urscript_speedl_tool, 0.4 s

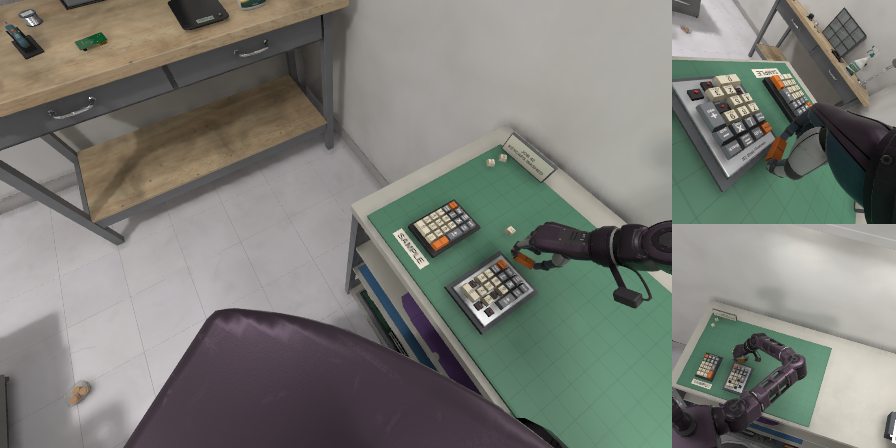R 379 526 195, 0 100 0, -78 0 62, 19, tips 13 17 104, 12 60 105, 6 37 55, -8 34 50, -18 34 46. Base. Camera 589, 0 89 46, 100 0 0

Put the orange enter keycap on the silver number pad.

speedl(in_tool([0.140, 0.015, 0.002, 0.01, 0.00, -1.33]), a=5)
rq_move(244)
set_thumb([0.000, 0.000, 0.000])
set_index([0.000, 0.000, 0.000])
set_middle([0.000, 0.000, 0.000])
set_ring([0.000, 0.000, 0.000])
set_little([0.000, 0.000, 0.000])
set_base([0.000, 0.000, 0.000])
